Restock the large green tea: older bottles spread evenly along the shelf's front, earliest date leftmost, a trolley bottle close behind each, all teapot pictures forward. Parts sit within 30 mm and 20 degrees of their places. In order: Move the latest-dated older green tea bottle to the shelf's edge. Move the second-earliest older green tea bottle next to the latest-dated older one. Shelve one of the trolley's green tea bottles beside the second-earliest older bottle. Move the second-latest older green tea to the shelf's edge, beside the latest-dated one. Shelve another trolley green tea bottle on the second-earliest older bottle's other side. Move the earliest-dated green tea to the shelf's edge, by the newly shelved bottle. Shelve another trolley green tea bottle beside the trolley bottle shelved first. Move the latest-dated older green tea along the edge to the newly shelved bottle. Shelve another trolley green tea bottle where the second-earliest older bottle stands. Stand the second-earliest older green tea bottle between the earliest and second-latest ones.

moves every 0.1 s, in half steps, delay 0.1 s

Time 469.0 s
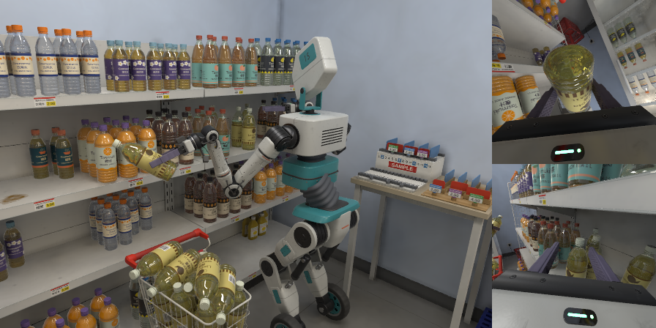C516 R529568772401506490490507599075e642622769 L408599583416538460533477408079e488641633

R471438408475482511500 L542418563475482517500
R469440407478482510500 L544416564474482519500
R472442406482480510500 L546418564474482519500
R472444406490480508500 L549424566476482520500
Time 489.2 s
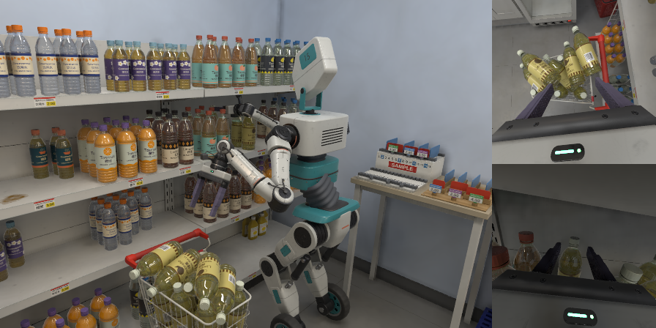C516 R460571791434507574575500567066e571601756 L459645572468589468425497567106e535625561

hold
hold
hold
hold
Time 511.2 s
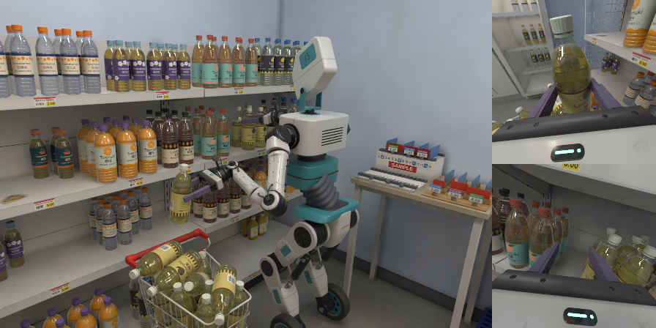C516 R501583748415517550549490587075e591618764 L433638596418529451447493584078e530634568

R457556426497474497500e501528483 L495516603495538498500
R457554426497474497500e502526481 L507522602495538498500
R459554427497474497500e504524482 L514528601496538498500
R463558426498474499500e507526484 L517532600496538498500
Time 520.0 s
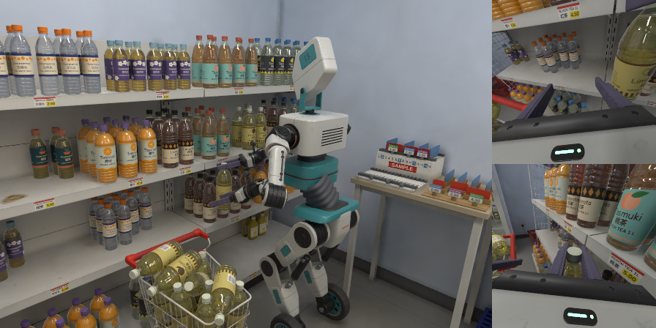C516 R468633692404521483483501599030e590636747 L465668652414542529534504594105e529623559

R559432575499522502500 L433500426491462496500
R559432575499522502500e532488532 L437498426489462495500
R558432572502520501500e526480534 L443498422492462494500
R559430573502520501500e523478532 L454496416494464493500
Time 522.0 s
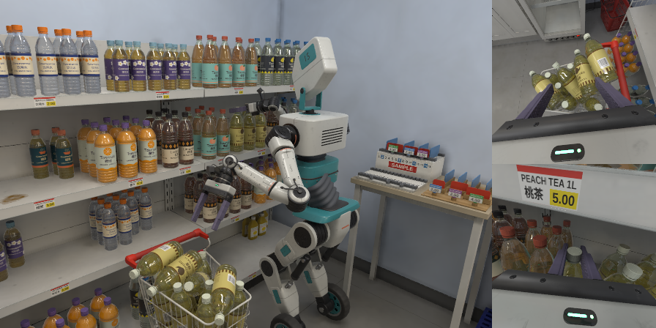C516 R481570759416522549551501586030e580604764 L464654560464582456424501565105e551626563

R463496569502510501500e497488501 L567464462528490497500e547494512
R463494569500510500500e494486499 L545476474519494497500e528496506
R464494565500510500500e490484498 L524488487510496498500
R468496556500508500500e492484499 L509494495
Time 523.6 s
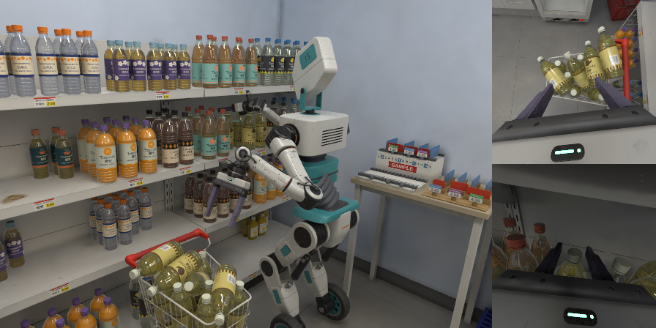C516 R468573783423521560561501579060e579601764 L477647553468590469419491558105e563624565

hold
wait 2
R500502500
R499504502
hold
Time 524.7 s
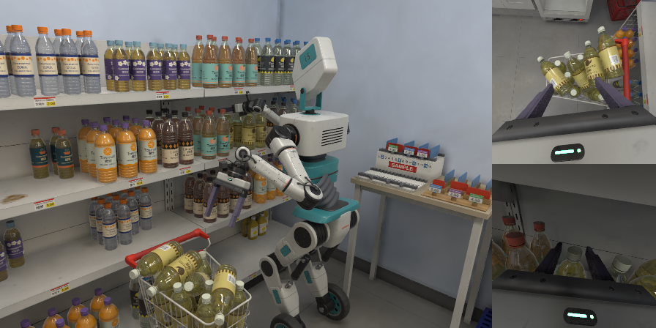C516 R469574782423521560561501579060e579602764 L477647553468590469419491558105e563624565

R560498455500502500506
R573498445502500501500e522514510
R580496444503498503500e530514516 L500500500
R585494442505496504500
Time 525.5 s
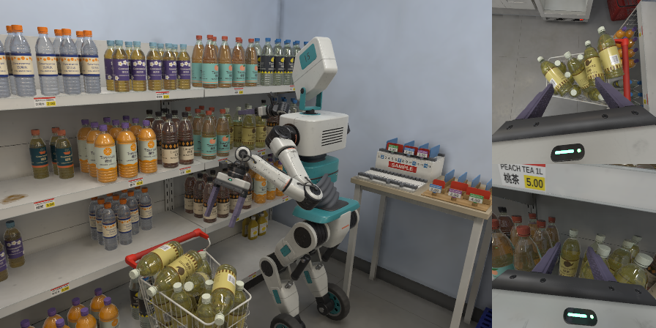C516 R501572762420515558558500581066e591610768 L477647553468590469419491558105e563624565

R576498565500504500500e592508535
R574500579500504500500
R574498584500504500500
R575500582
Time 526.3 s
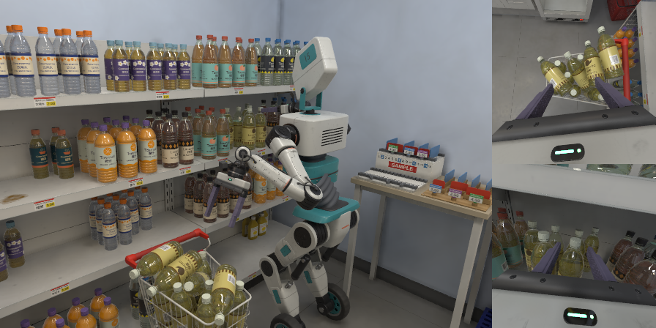C516 R535572792420515559559500581066e639613775 L477647553468590469419491558105e563624565

R519498581500488500500
R482498584500492500500
R451498583
R432500579502502501500
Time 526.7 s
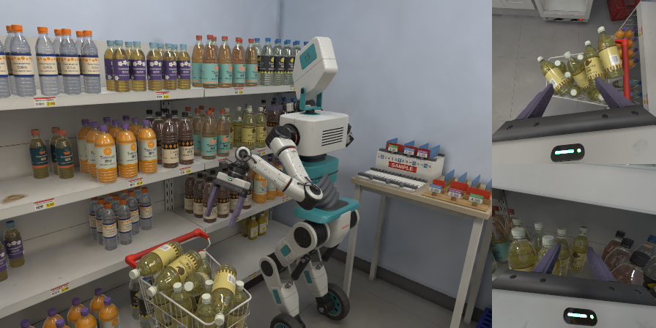C516 R539572809416515552552500585066e653610772 L477647553468590469419491558105e563624565

R422502575502506501500
R421500568500508500500
R426500561500508500500
R445500543500506500500
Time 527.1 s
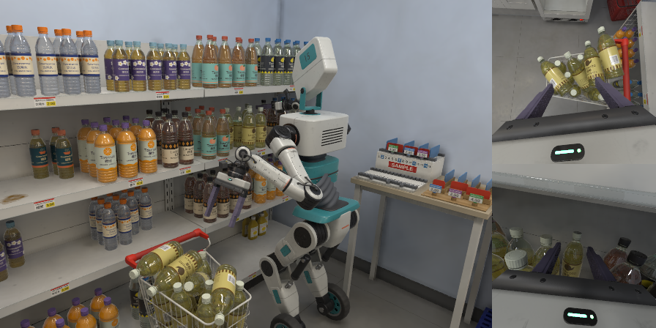C516 R524572827417515554555500584066e635611777 L477647553468590469419491558105e563624565

R466500526500504500500
R482500510
R493500501
hold
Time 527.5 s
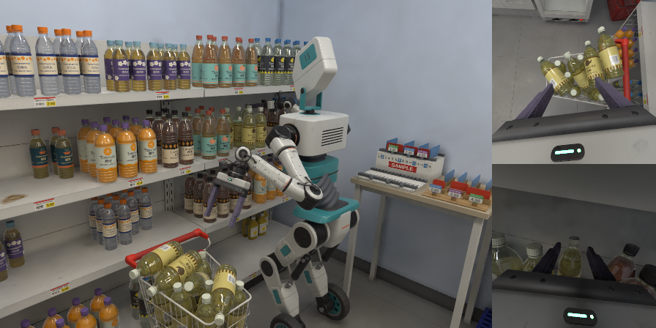C516 R515572834419515556557500582066e625610778 L477647553468590469419491558105e563624565

hold
hold
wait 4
R489500504
R478500514
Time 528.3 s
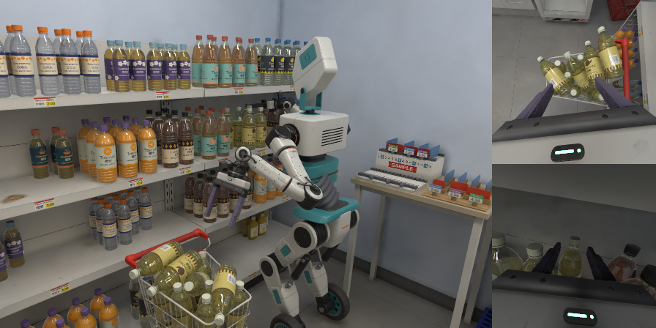C516 R515572834419515557557500582066e625610778 L477647553468590469419491558105e563624565

R465500524
R456498530502502501500
R452500533
R455500532500500500460
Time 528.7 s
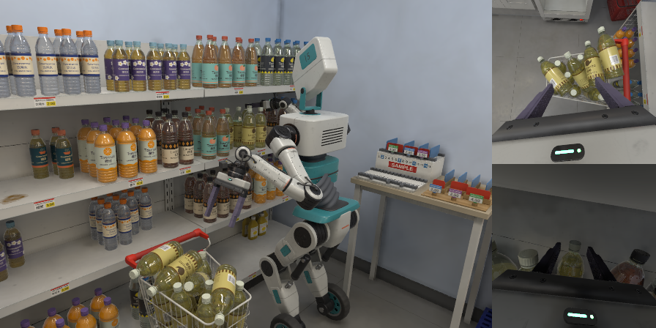C516 R508572838419514557558500582066e618608778 L477647553468590469419491558105e563624565

R465500524500500500460
R478500514502500501460
R490500507
hold
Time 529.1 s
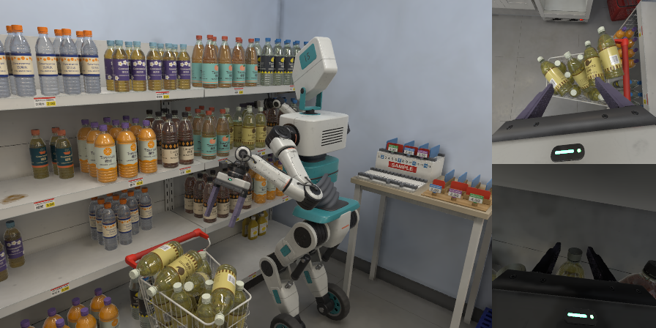C516 R500572844419514557558499582066e610605778 L477647553468590469419491558105e563624565

R500500500500500500460
R500500500500500500470
hold
hold
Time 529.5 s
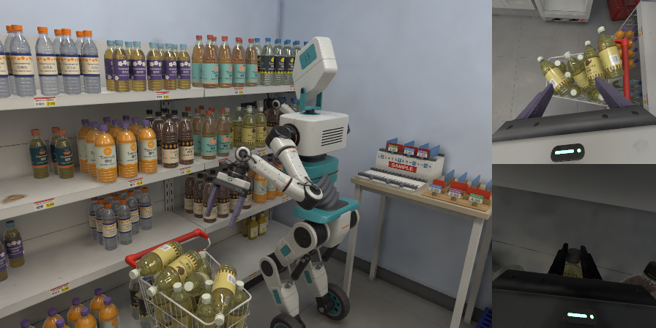C516 R500572844419514557558499582030e610605777 L477647553468590469419491558105e563624565

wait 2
R500498500
R500496500
R500486500
R501476498
R501474498
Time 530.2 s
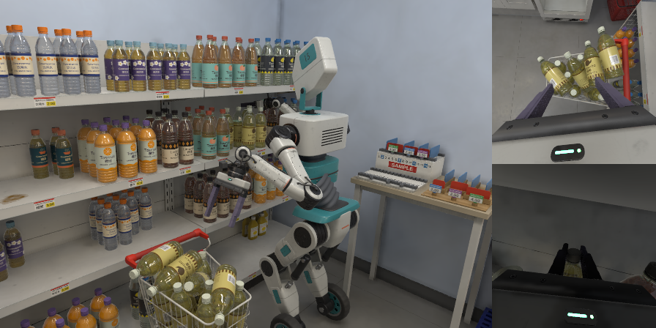C516 R499572845419515557558499582030e609604778 L477647553468590469419492558105e563624565

R502476496501500503500
R502484496
hold
hold
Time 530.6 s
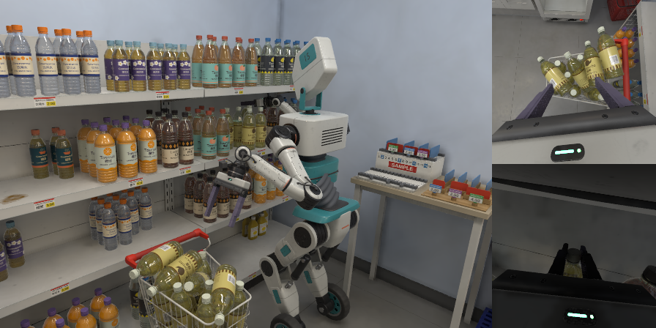C516 R499569844419514557558500582030e609603778 L477647553468590469419492558105e563624565

hold
R502490496
R503488497
R503488497
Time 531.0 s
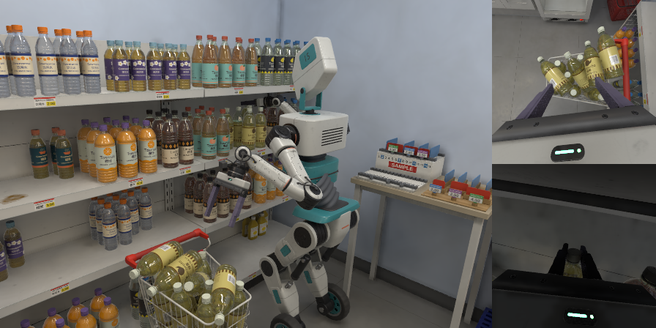C516 R499569844419514557558500582030e609603778 L477647553468590469419492558105e563624565

hold
hold
hold
R517494492500506500500
R536494483500510500500
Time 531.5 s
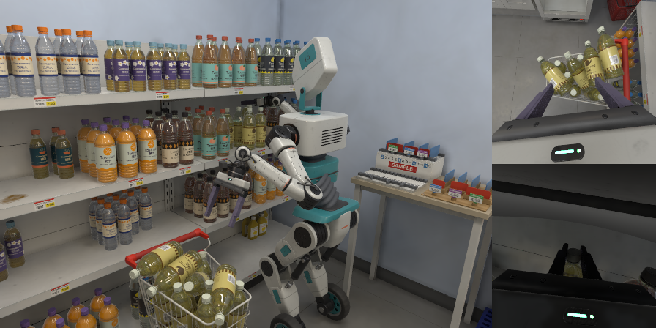C516 R500568844419514557558500582030e609603778 L477647553468590469419492558105e563624565

R562494475500516500500
R583494467500524500500
R595496464500528500500e551522499
R596494462500526500500
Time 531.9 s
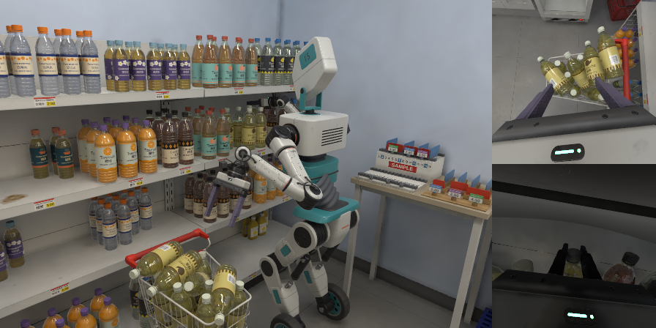C516 R512568839427514567568500574030e616608777 L477647553468590469419492558105e563624565

R591496460500520500500
R581498457500512500500
R559496456500496500500
R537496453500480500500
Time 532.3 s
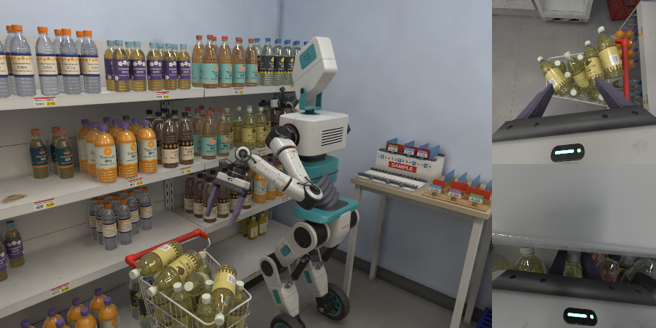C516 R532568830438514577578500563030e627612777 L477647553468590469419492558105e563624565

R523496449500470500500
R518498446500464500500
R516496446500462500500
R518496445500462500500
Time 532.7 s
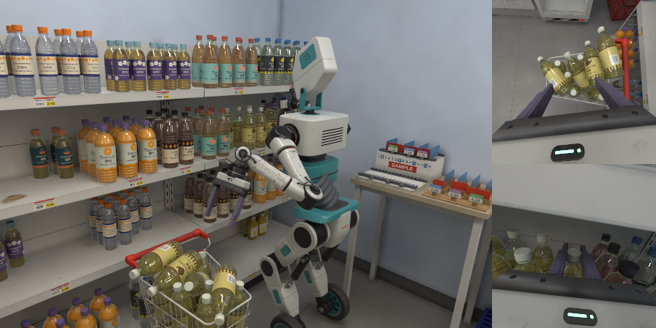C516 R538568820423514562563500578030e643612775 L477647553468590469419492558105e563624565

R518494445500462500500
R519494443500462500500
R521492444500462500500
R526492446500464500500
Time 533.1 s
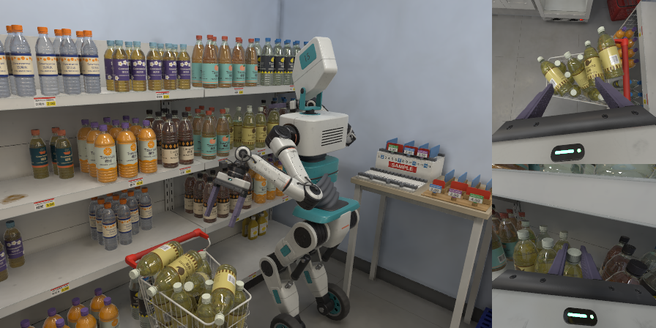C516 R542569807408515537538500593030e659608770 L477647553468590469419491558105e563624565

R536492450501466503500
R544494456501470503500
R541494468499478502500
R531494481500486500500
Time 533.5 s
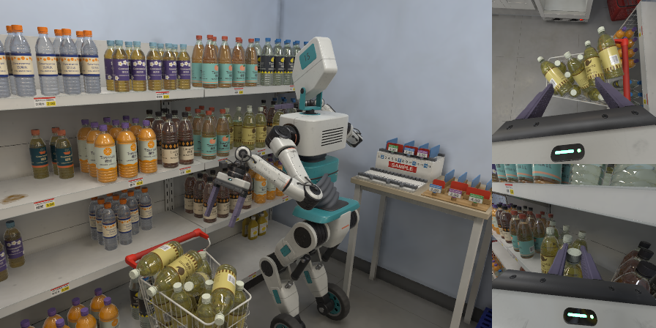C516 R549568796402514513513500599030e666610765 L477647553468590469419491558105e563624565

R515494491
R505496498
hold
hold
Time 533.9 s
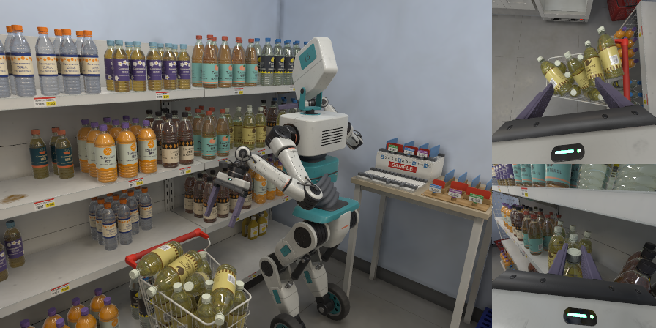C516 R553568794401514507507500600030e667612764 L477647553468590469419491558105e563624565

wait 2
R500498500
R500500500
R500498500
hold
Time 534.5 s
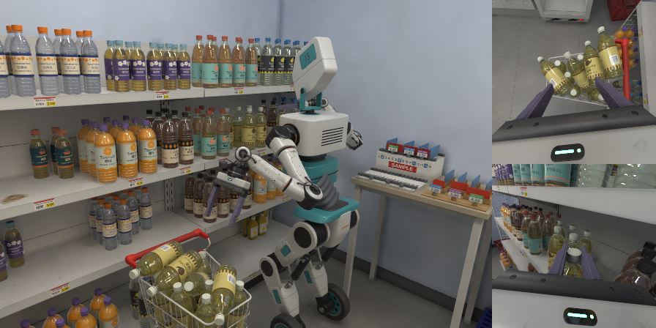C516 R553569794401514507507500600030e666613764 L477647553468590469419491558105e563624565

hold
R487496485500498500500
R470496469
R451494447
R438494433500498500500
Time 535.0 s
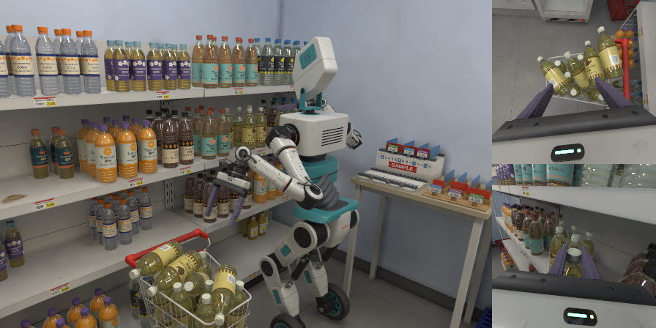C516 R550569791401514506506500600030e666612765 L477647553468590469419491558105e563624565

R430494427
R428494426500496500500e449490534
R428494426e424508536
R426494425e407514535
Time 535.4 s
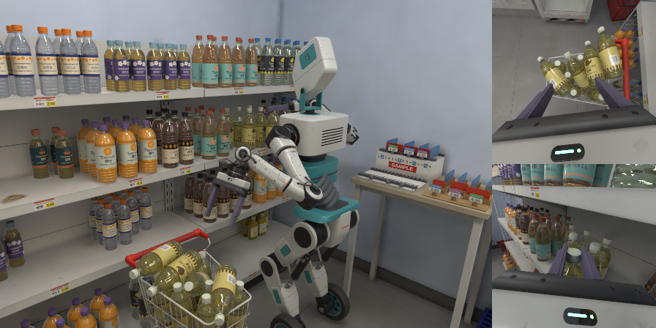C516 R535569776401515504504500600030e660607771 L477647553468590469419492558105e563624565

R427492423501498503500e397516528
R428492426501496503500e390514521
R427494434500500500500
R423494446500504500500
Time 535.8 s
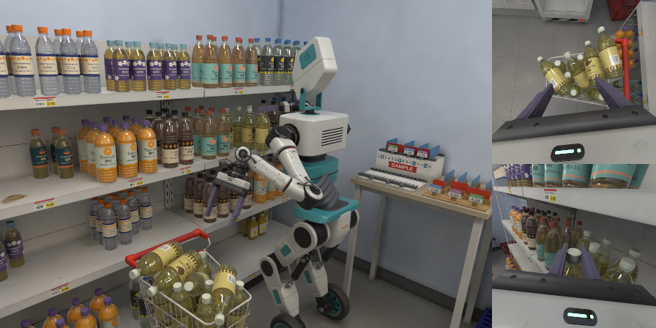C516 R518569759401514503503499600030e637610777 L477647553468590469419491558105e563625565

R417494469500512500500
R412494496500522500500
R416494517502528501500
R427494531502530501500
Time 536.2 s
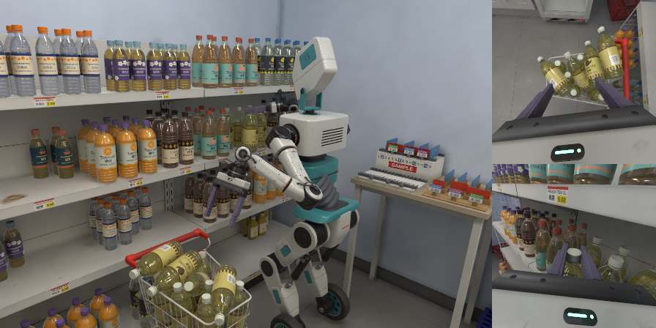C516 R500569752402515512512500599030e611610776 L477647553468590469419492558105e563625565

R443496544502530501500
R458498549500528500500
R476504538500520500500
R491508520500510500500
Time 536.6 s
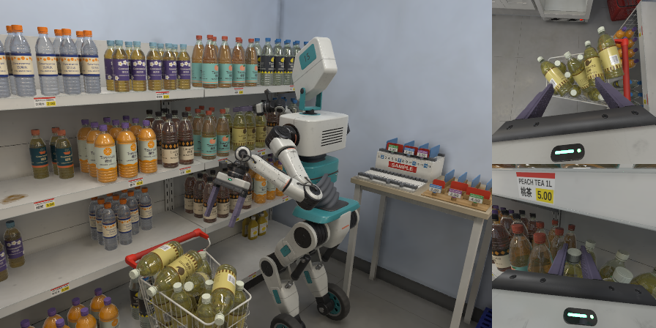C516 R485569760407514533533500594030e595608771 L477647553468590469419492558105e563625565

R500510509500504500500
R503508503
R502502501
R501502498500500500530
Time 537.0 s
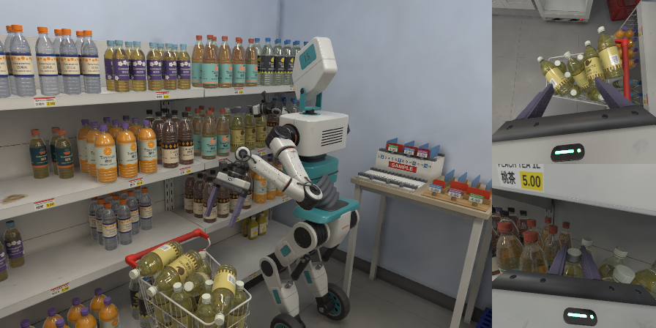C516 R484572763408514538538499593030e594610770 L477647553468590469419492558105e563625565

hold
hold
hold
R499506502
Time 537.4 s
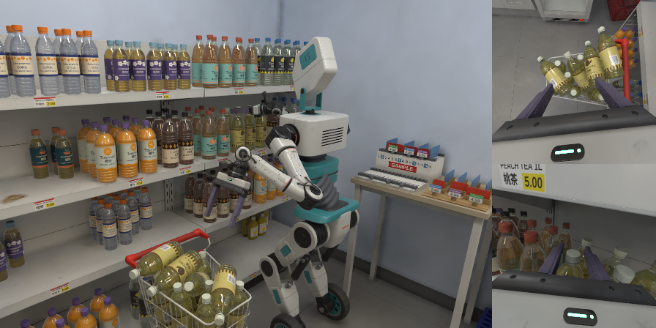C516 R484571763408514538538499593061e594610770 L477647553468590469419491558105e563625565

hold
hold
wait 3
R500502500
hold
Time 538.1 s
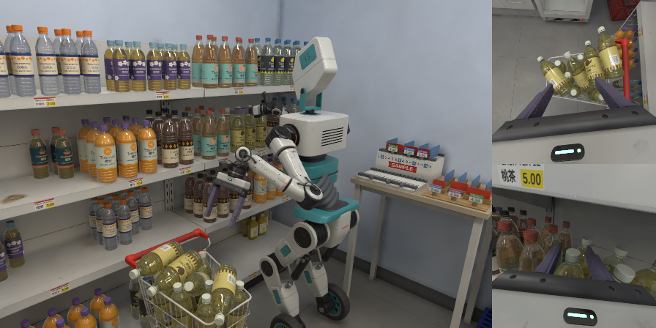C516 R484572763408514538538499593060e594610770 L477647553468590469419491558105e563625565

hold
R500500500
hold
L501502498500498500500
L501512492503494499500
L502526486505488498500
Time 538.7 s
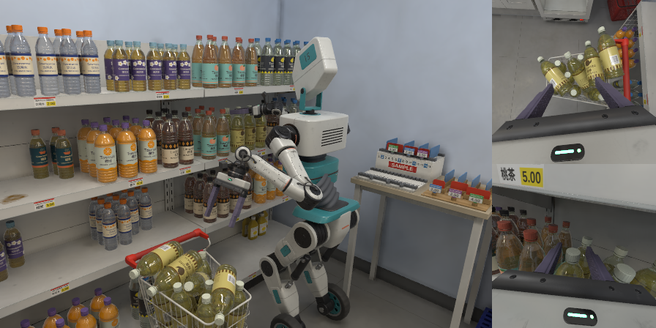C516 R484572763408514538538499593060e594610770 L477647553468590469419491558105e563625565

L503548473506480496500
L506566463509474495500
L508576458510470493500
L510580454510466492500e483524514
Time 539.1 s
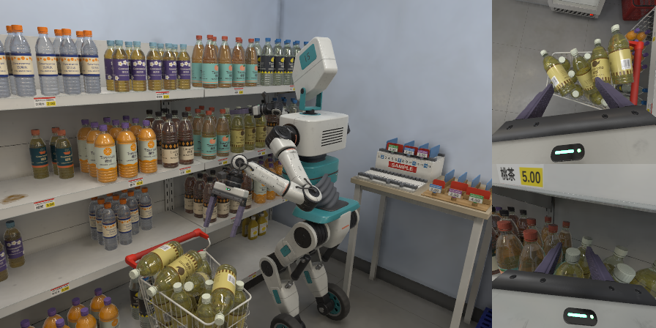C516 R484572763408514538538499593060e594610770 L478657547475592470411491545105e562627567

L510584454509466491500
L509584456507468490500
L509580456507470490500
L508574458507472490500
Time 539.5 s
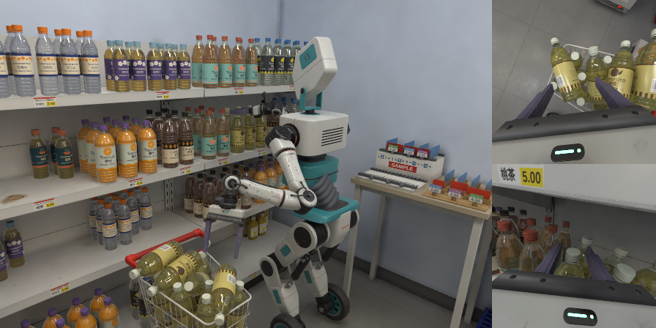C516 R484572763408514538538499593060e594610770 L480676537490595472402496521105e558632569

L507558470504478491500
L505534480502488495500
L501514492500494500500
hold
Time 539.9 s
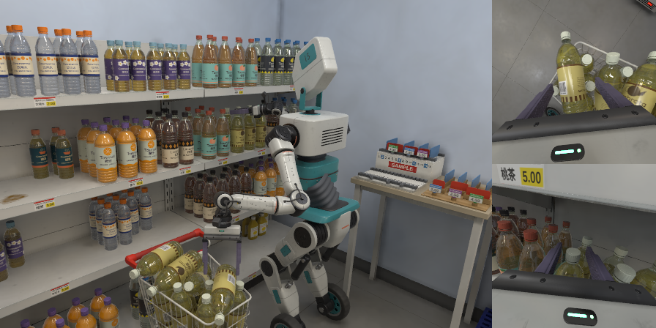C516 R484572763408514538538499593060e594610770 L482689530501597475400502504105e552633569

L502500501
hold
hold
L499504497
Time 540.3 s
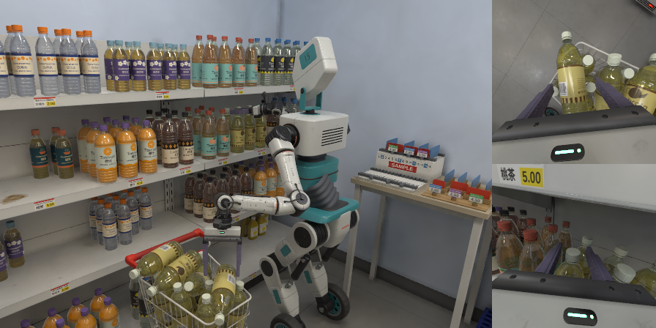C516 R484572763408514538538499593060e594610770 L482689530500597475400501503105e552634569

L499512497
L500522496e497508507
L499528493502502501500e496510509
L499530493
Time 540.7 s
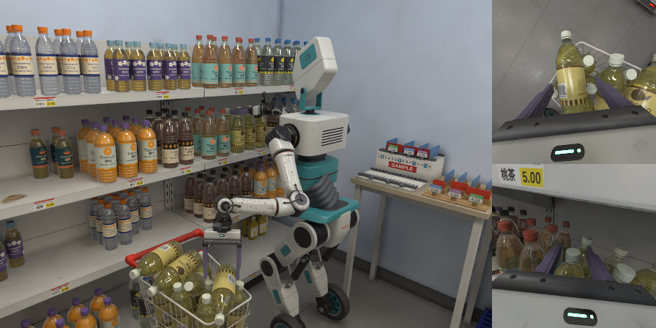C516 R484572763408514538538499593060e594610770 L482693529500597475400501503105e552634570

L499530493
L501528494
L500528491
L500530491
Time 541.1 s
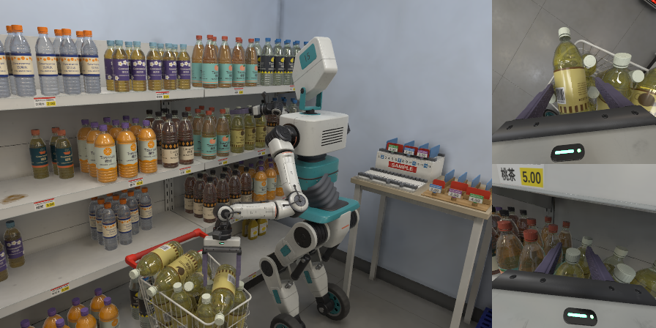C516 R484572763408514538538499593060e594610770 L482699527500597476400501504105e551636571

L499530493502502501500
L499528493
L499528493
L501524494499500502500
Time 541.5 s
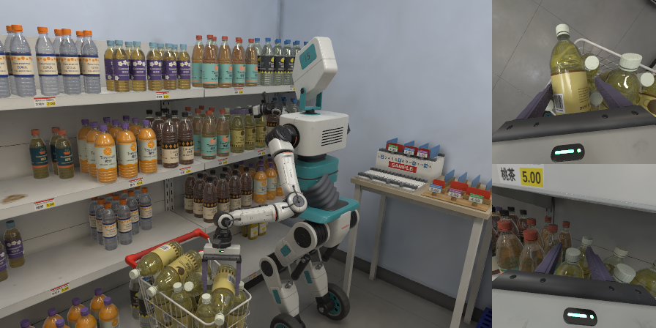C516 R484572763408514538538499593060e594610770 L481706525500597477400501505105e550636572

L500520496
hold
L501502498
L501500498500500500460
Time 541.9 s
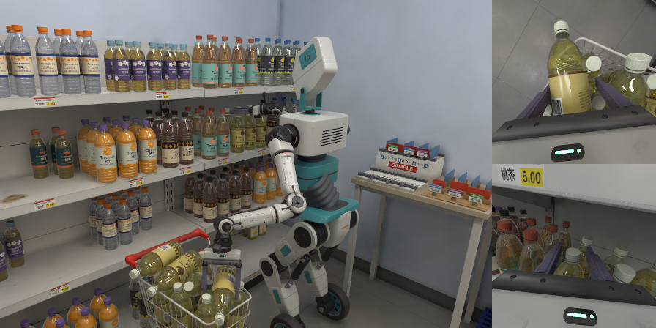C516 R484572763408514538538499593060e594610770 L481710524499597476400500505105e550637573

L500500500500500500460
L500500500500500500460
hold
L488498501501502503460
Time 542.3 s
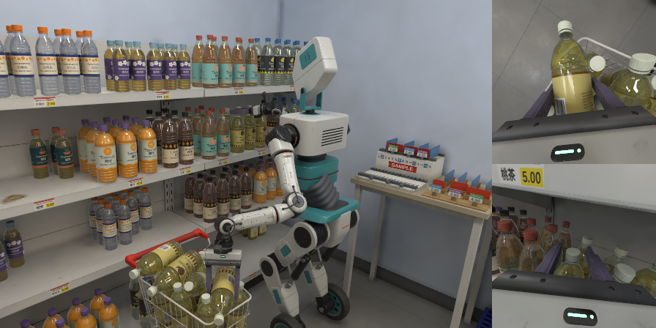C516 R484572763408514538538499593060e594610770 L483710524500597476400501505082e550637572

L488496503501500503490
L488496503501500503490
L488496503499500502490
hold
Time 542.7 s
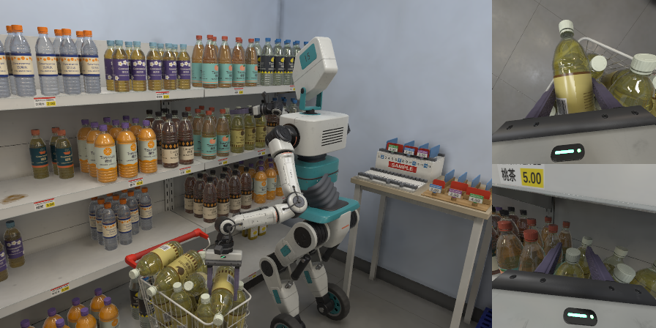C516 R484572763408514538538499593060e594610770 L483710524500597477400501505081e550637572

hold
hold
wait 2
L485488504
L483480503
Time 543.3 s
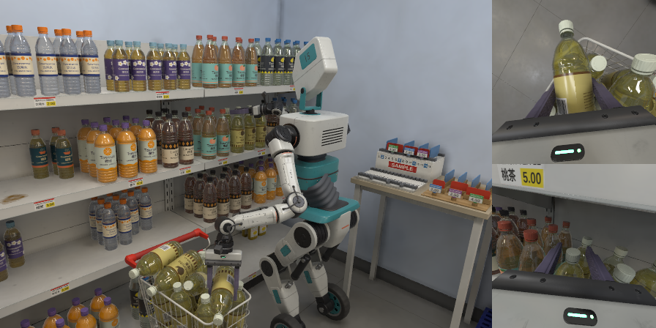C516 R484572763408514538538499593060e594610770 L483710524500597477400501505080e550637572

L479466504
L478454505500500504500e494496495
L479446504e496496494
L479444502499500508490
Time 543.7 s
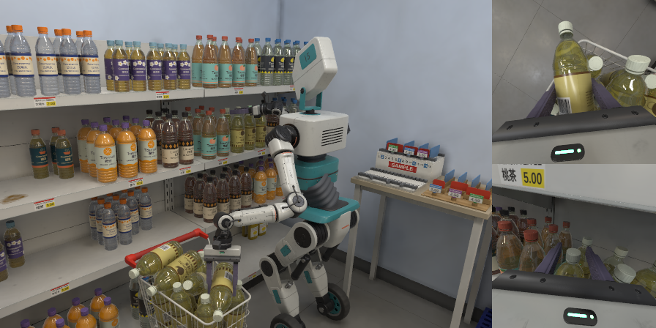C516 R484572763408514538538499593060e594610770 L482705524500597477400502505078e550636572

L482434496490500508500
L485428489480500506500
R501502503 L492428483470500504500
L497418481466500502500
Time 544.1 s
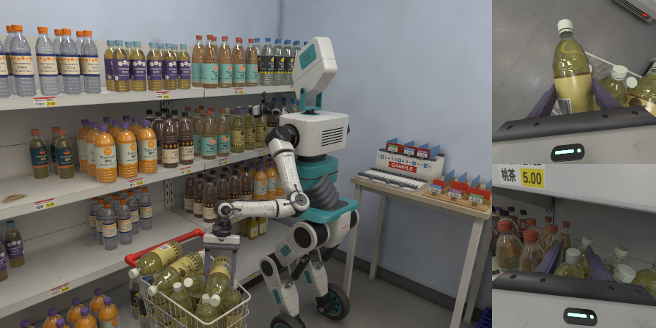C516 R484572763408514538538499593060e594610770 L480693523497594465400499505078e552635570

L499414478465500504500e515490496
L499420478463500503500
L499422478464498501500
L497418477464498501500
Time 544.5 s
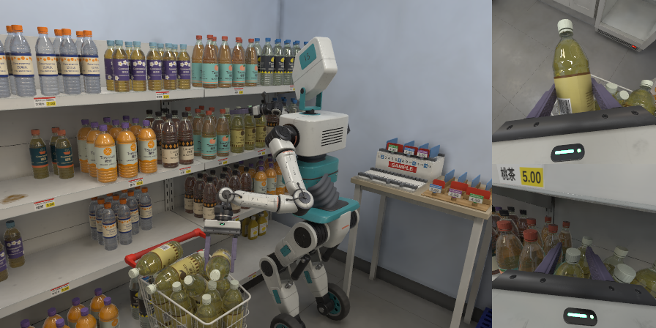C516 R484572763408514538538499593060e594610770 L480676518496580441400499505078e556632569

L499420478464500501500
L500426480466500502500e504498500
L501446487478500501500e500512511
L501468494488500501500e498512510
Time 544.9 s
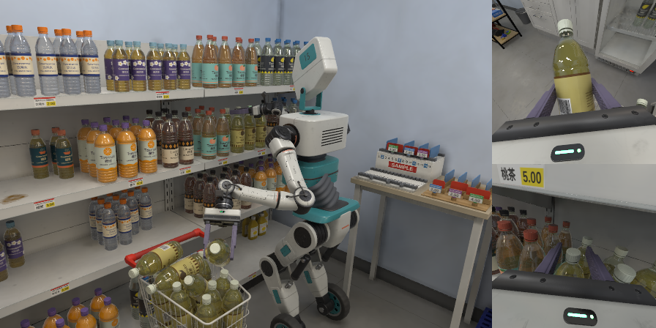C516 R484572763408514538538499593060e594610770 L479661513495563422400499505078e557630568

Le499506506
L500492500
L502494501498500499500
hold
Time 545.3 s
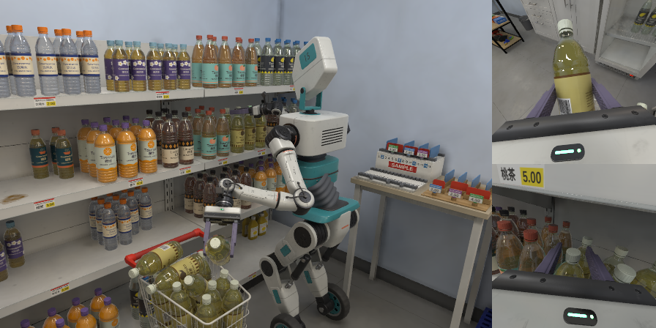C516 R484572763408514538538499593060e594610770 L479659512495560420400498505078e557632569

hold
R504500502 L489490510500504504500
R507500499 L473486521500508511500
R512500497 L452480538501516518500
